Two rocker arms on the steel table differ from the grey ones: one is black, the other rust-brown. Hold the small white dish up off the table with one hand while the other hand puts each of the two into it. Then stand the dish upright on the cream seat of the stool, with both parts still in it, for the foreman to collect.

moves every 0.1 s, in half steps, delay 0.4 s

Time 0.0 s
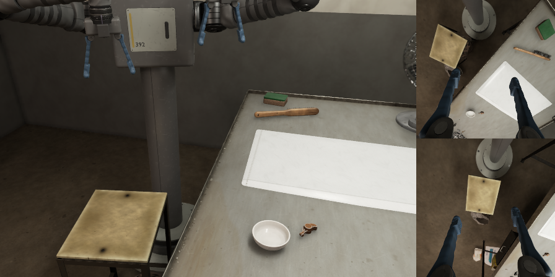C528 R427582513500600500596500526124e345529524 L514562534500600500596500527124e586529564

hold
L500500500500484500500
L500500500500456500500
L500500500500422500500
L500500500500392500460
L500500500500374500460
L500500500500366500460
L500500500500364500472e498508494
L500500500500364500500e501500502
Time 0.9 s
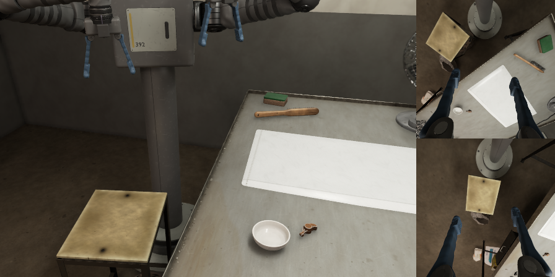C528 R427582513500600500596500526124e345529524 L514562535500600500579500561108e586530563

L500500500500364500500e501498502
L500500500500364500500e501496504
L500500500500364500500e500502500
L500500500500364500500e501498502
L500500500500364500500
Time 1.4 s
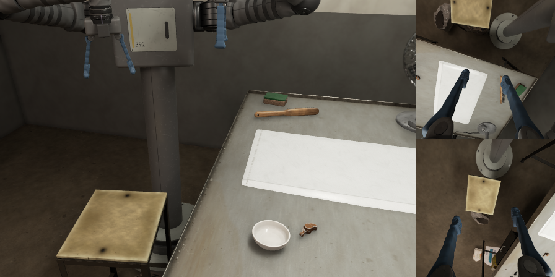C528 R427582513500600500596500526124e345529524 L514562534500600500490500600061e585532562

L500500500500364500500e500500500
L500500500500364500500e499504496
L500500500500364500500e501498502
L500500500500364500500e499502498
L500500500500364500500e501498502
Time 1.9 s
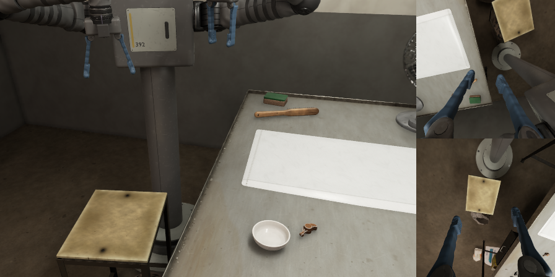C528 R427582513500600500596500526124e345529524 L514562534500600500410500543055e585532562

L500500500500370500500e499502498
L500500500500384500500e500498500
L504506499498410492500e496486499
L512514499494438481500e489470499
L528532496493460469500e488462501
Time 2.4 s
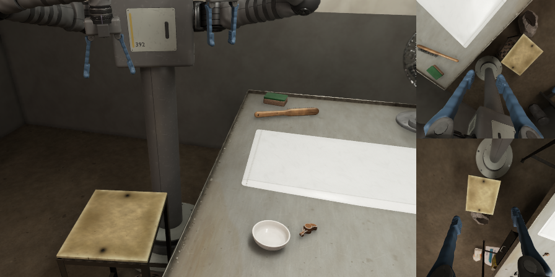C528 R427582513500600500596500526124e345529524 L514562534500600500416500446055e585532562

L541554492494472464500e492472502
L555576490493476462500e498482507
L563592488494476464500e501494504
L564600492493474462500e498498501
L563602494493474462500e493498490
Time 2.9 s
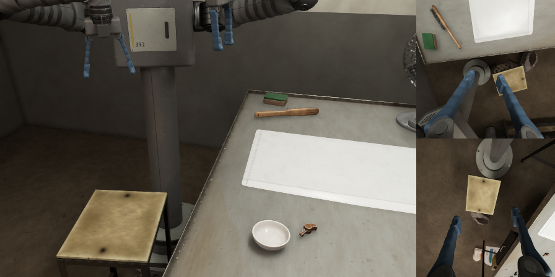C528 R427582513500600500596500526124e345529524 L518567534515599498451506413055e584527562

L558602498493476462500e484492480
L555600503494476464500e477490471
L553598512492476465500e472498462
L551596519492474465500e466504454
L550594529491476463500e464518446
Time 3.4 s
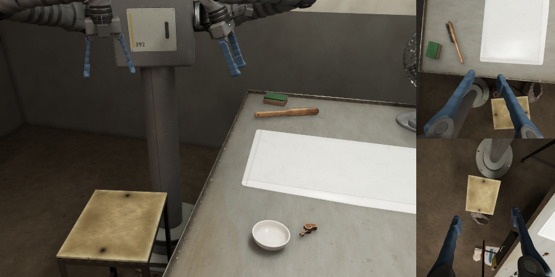C528 R427582513500600500596500526124e345529524 L532589532542591500472513405055e583526560

L548590536493476462500
L547586549494476464500e460538441
L548582559494474464500e461544445
L550576573494474464500e465552450
L550572587494474464500e465560452
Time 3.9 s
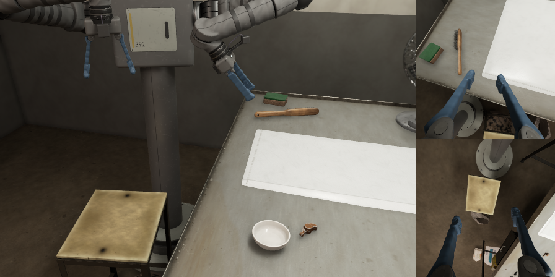C528 R427582513500600500596500526124e345529524 L543610536565576505494513401055e575528550

L549562590494476464500e469566459
L543548585494476464500
L533532570494478471500
L523520552496484478500
L513510532498490486500
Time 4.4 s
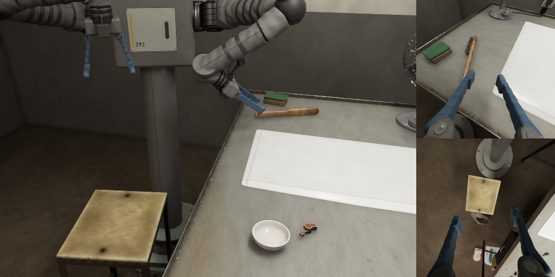C528 R427582513500600500596500526124e345529524 L554626552582555517516507401055e567540539

hold
L501502504499498498500
hold
hold
hold
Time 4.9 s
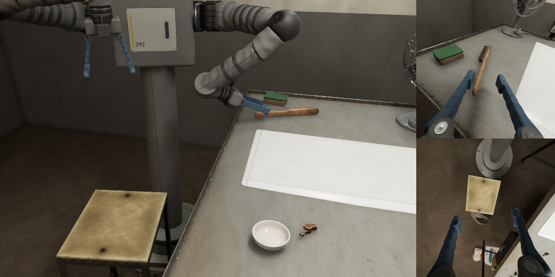C528 R427582513500600500596500526124e345529524 L559631563587542524527500404055e564549535

L499502504501502498500
L500508508501504496500
L502516514502508491500
L502524520503510489500
L502534520503508489500e472560483
L501540518502506491500e483564492
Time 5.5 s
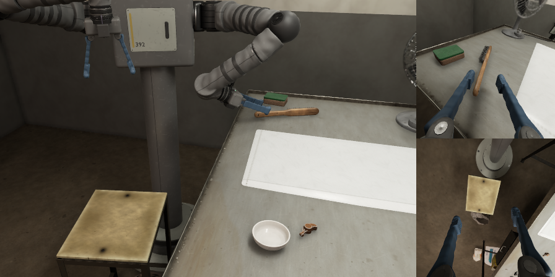C528 R427582513500600500596500526124e345529524 L559631564588541524526500404055e564550535

L501538512
L500532508
hold
hold
hold
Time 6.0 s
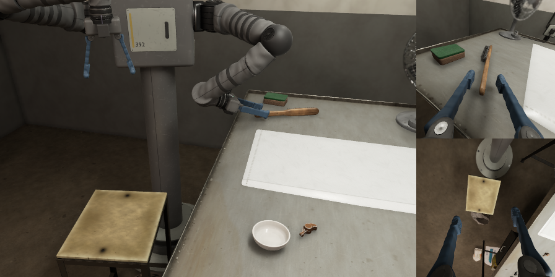C528 R427582513500600500596500526124e345529524 L559638567592534520521500402055e558562532

L500504500501500502460
L500504500501500502490
L500504500500500500490
L500504500500500500490
L499504498500500500490
L499502498501502502490
L499504504501500502464
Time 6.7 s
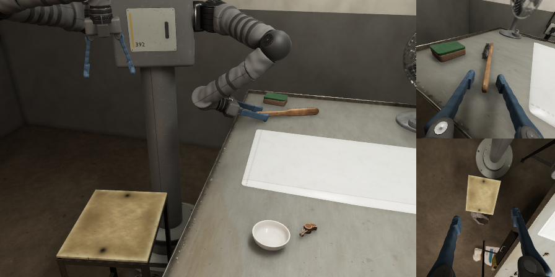C528 R427582513500600500596500526124e345529524 L559640568592534520521500402052e558564532

hold
hold
hold
L502502499
hold
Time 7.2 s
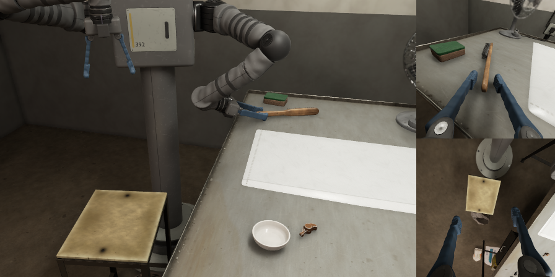C528 R427582513500600500596500526124e345529524 L559641568592534520521500402020e558564532

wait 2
L501494496498500501500
L502482491496500499500
L502462479491498498500
L503444466486496496500
L503436447477492494500
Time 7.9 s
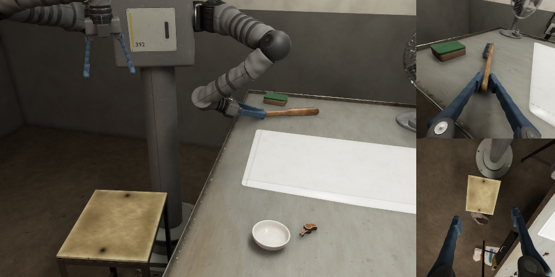C528 R427582513500600500596500526124e345529524 L559641568592534520521500402012e558564532

L505434430469490492500e495414497
L505438417462490490500e486410496
L503442410460492491500
L502450412458496491500
L500456413458498491500
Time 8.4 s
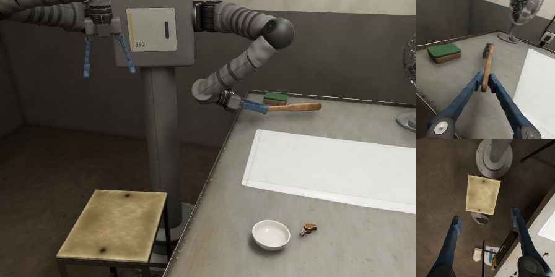C528 R427582513500600500596500526124e345529524 L560630559592535519525487404012e560551532

L498460415458500491500e471450494
L497462418460500491500e469454492
L498468428462502492500
L497472438469502492500
L497480455477502494500
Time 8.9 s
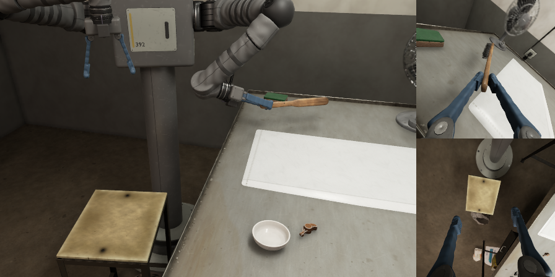C528 R427582513500600500596500526124e345529524 L560619540593535512527457414012e557535532

L498486471486500496500
L500494485
L500498494496500499500
hold
hold
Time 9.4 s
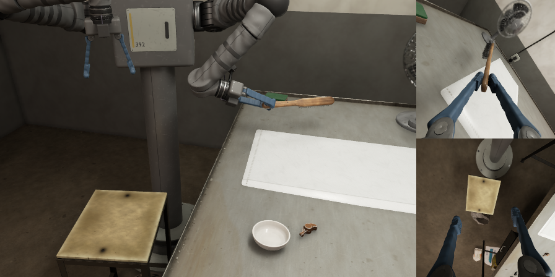C528 R427582513500600500596500526124e345529524 L560614528594533504525438425012e553529531

hold
L498494492502502501500
L496490480504504505500
L492480459503508512500
L489472439503510518500
L481462414505514526500
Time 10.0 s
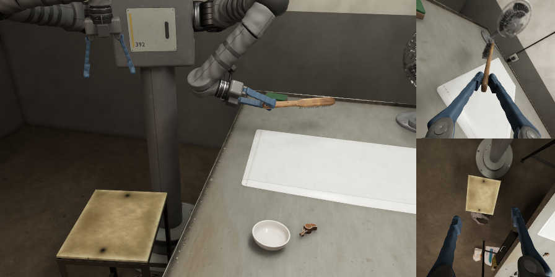C528 R427582513500600500596500526124e345529524 L560613527594533503525437427012e553529532

L478456396507518531500
L475452384506520534500
L474452381506522534500
L469456380503522532500
L469460378500524529500
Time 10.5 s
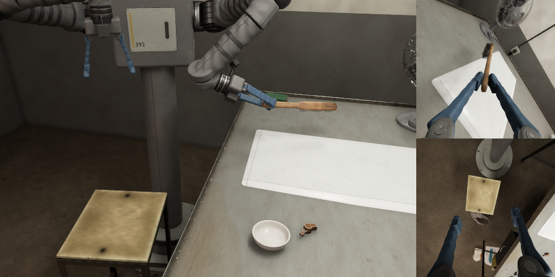C528 R427582513500600500596500526124e345529524 L557608515589545498528443423012e558522538

L466464376495524526500
L464470375493522525500
L459478374490522522500
L457484373486522517500
L455492374482522511500
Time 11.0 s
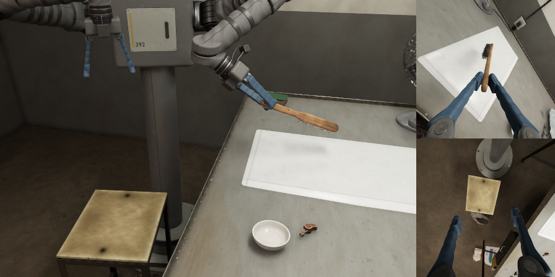C528 R427582513500600500596500526124e345529524 L551599489574566487528452417012e563519542

L451498375479522508500
L449506375474520505500
L447514376469518501500
L444520377466518499500
L442526377465520500500e453544461
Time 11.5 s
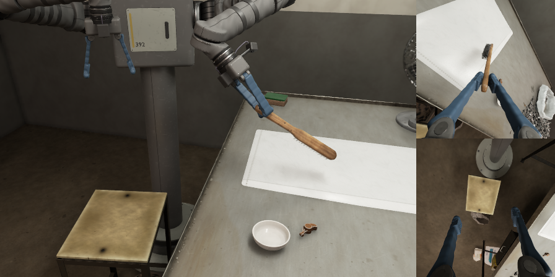C528 R427582513500600500596500526124e345529524 L542594462560574471522449417012e559525537

L442528379463522502500e455542467
L440528380464524504500e460548470
L441528382465526508500e467562474
L441528384465528510500e473572479
L442528388468530513500e479576483
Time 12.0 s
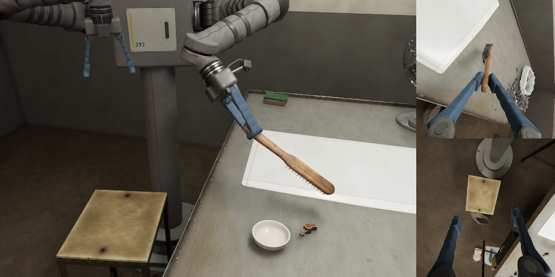C528 R427582513500600500596500526124e345529524 L531597434553566447512432427012e550535529

L442528394469532515500e480576487
L444526400471532517500e480574489
L448526407472534518500e477570492
L450526413476534519500e471568492
L451524418478534519500e463572494
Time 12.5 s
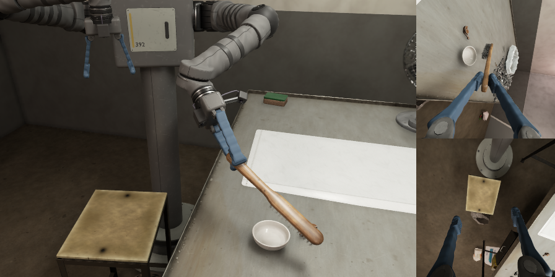C528 R427582513500600500596500526124e345529524 L519603409535554423505417444012e544549524

L458522427480530518500
L464520440484526515500
L473516458487518512500
L482512474492512507500e464536498
L488508487495506504500
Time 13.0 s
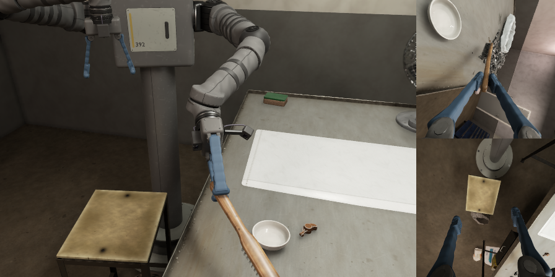C528 R427582513500600500596500526124e345529524 L508607389507542409505409459012e537564522

hold
hold
hold
hold
L500510500498500501500
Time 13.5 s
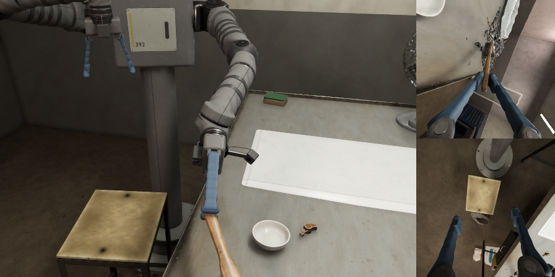C528 R427582513500600500596500526124e345529524 L504610381494535407508407465012e530570521

L501520502496502501500
L501532502
L501534502499504502500e492534507
L501528502504504501500e488516501
L501516502511502501500e488494495
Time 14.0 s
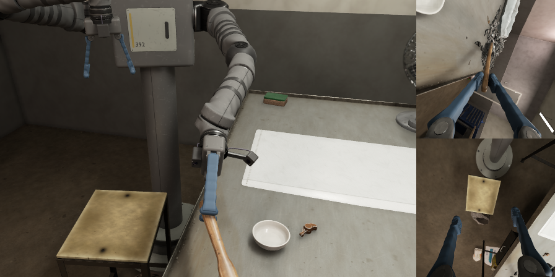C528 R427582513500600500596500526124e345529524 L504612381494534406508407465012e529572521

L502504499518502499500e480470489
L500502500525502499500e469464486
L502498499524502497500
L500500500522502498500
L499496502521500500500
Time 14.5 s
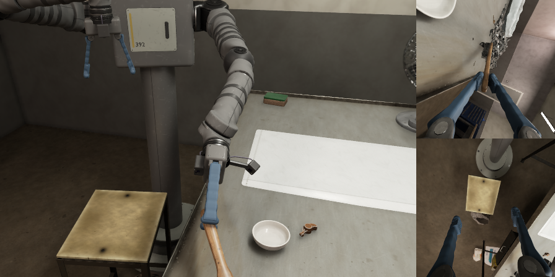C528 R427582513500600500596500526124e345529524 L504617382491539408508409460012e527573521

L495488506520500505500
L493476512523500506500
L493468519523500508500
L494466523523502506500
L497468526521504507500
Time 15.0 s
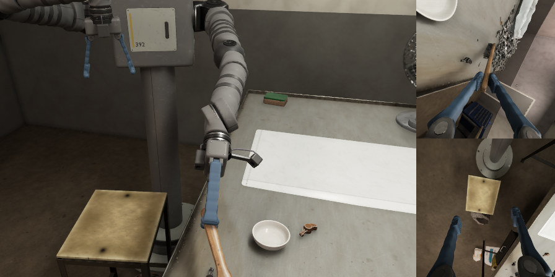C528 R427582513500600500596500526124e345529524 L504615381490551415507415448012e519568519

L501470531521506507500
L502468537521508507500
L502470541521508507500
L500474542518508505500
L495482539
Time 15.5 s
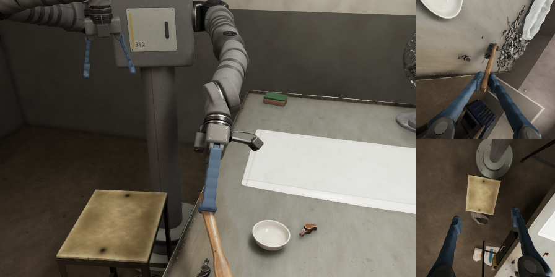C528 R427582513500600500596500526124e345529524 L503609386486563424510424435012e521561518

L495490535
L497496524502502501500
hold
hold
hold
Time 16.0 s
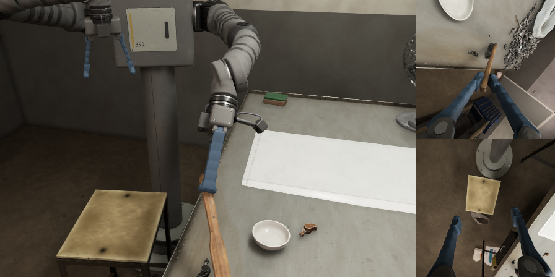C528 R427582513500600500596500526124e345529524 L503604394481571432509432427012e533555520

hold
L500490500498500501500
L500478500494500502500
L503462503488500501500
L507456508482504501500
L512470521478514502500
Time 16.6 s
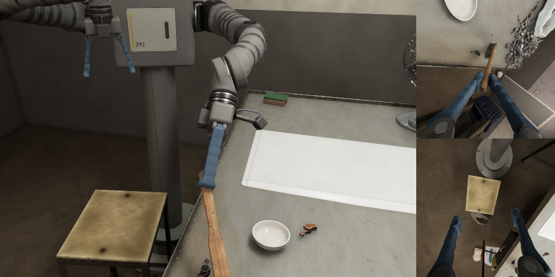C528 R427582513500600500596500526124e345529524 L503603396480571432509433427012e535555521

L520490532476524505500
L527512542478532504500
L530522547478536504500
L531526551478538502500
L533526551476538503500
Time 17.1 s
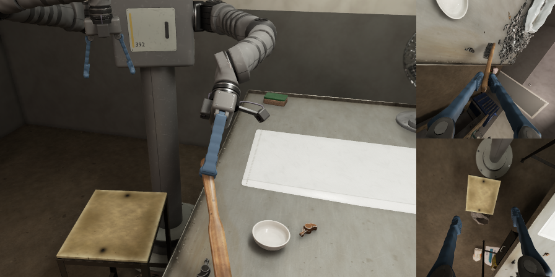C528 R427582513500600500596500526124e345529524 L504597399475562426505424435012e549555526

L533526549476536503500
L530526546478534504500
L525528536482528503500
L519532528486520502500
L511534516492512500500
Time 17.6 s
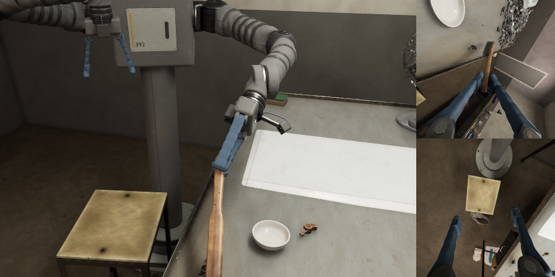C528 R427582513500600500596500526124e345529524 L511602409453549427491414449012e565568537

L505532509
L501520502
hold
hold
L500500500
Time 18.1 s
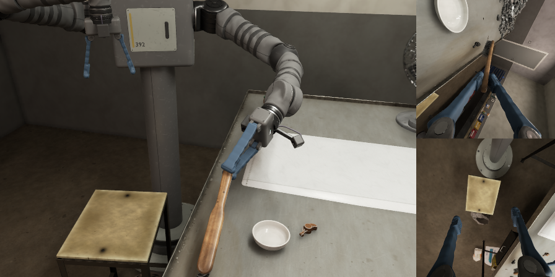C528 R427582513500600500596500526124e345529524 L515609415442542430486410458012e568578543

L500500500498500501500
hold
hold
L500506500500504500500
L498512501502506499500
L498516501506508498500
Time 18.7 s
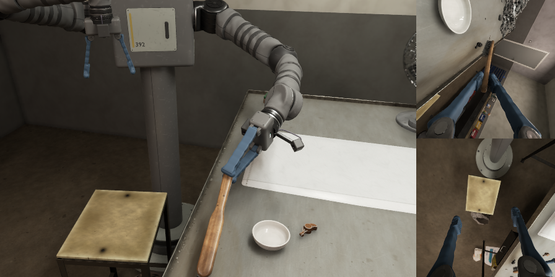C528 R427582513500600500596500526124e345529524 L515610415442541430486410459012e568579543

L496516501509508495500
L498512501512506492500
L501508502514504490500
L502506508512502490500
L506504519
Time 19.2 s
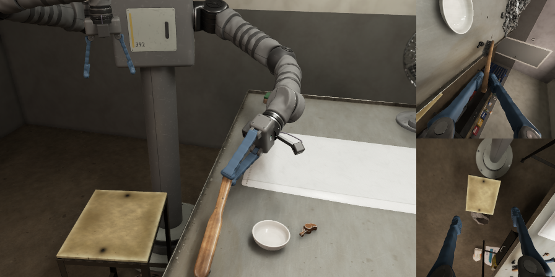C528 R427582513500600500596500526124e345529524 L514613415439544434483412456012e565579541

L512506536
L514504548
L516500556
L517502560504502499500
L517502560
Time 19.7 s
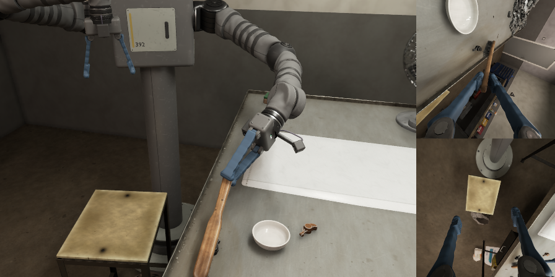C528 R427582513500600500596500526124e345529524 L515614418441551438478416451012e567575541

L517500560
L517500560
L517500558
L514502550
L511500538
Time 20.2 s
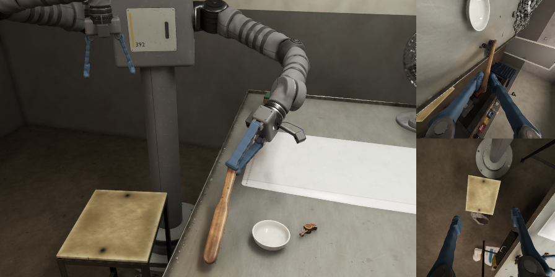C528 R427582513500600500596500526124e345529524 L519614430441552439477416451012e577574551

hold
L501500510
hold
hold
hold
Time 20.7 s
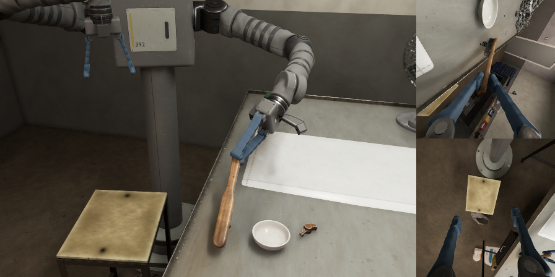C528 R427582513500600500596500526124e345529524 L522614440441552439477416451012e584573560

L500494500499500502500
L501484502497498503500
L502462508493498506500
L505438517e522476525
L510420528495498504500e528462533
L515412537498498499500
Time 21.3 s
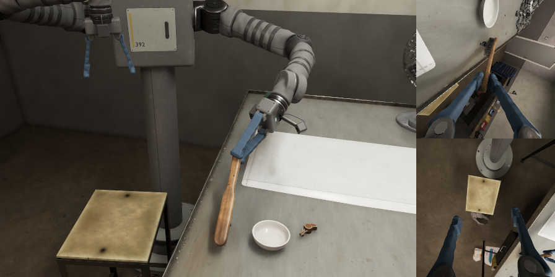C528 R427582513500600500596500526124e345529524 L522614441440552439477416451012e585573560

L520424540500494494500
L524446539504490486500
L528474538508484479500
L531494537511480472500
L538504537511476468500
